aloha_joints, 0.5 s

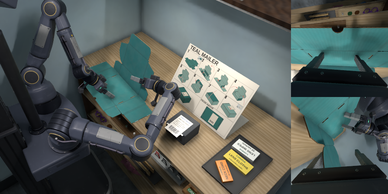R joints 48 84 90 78 -31 76 -37, 514 -91 129, -18 95 -26, -81 1 58, 100. L joints -19 37 19 135 -108 43 124, 385 41 18, 55 -6 -83, 11 99 0, 100. Torso joints 452. Base. Camera -42 -977 1043, 39 59 -71, 83 -56 -1
[-0.337, 0.641, 0.325, 2.357, -1.882, 0.745, 2.169, 0.91, 0.838, 1.469, 1.567, 1.365, -0.536, 1.334, -0.650, 0.91, 0.452, 0.000, 0.000, 0.000]

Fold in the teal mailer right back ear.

[-0.325, 0.682, 0.312, 2.344, -1.915, 0.743, 2.191, 0.91, 0.917, 1.299, 1.579, 1.438, -0.892, 1.350, -1.021, 0.55, 0.451, 0.000, 0.000, 0.000]
